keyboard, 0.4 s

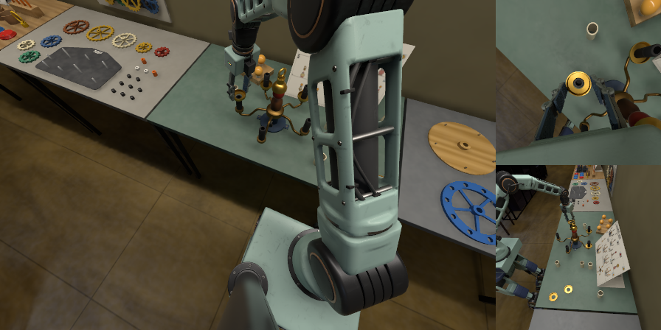R -35 512 570, -11 99 13, 77 0 63, 56. Base. Camera 683, 0 90 44, 100 0 0

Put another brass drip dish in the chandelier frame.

> f31 x6
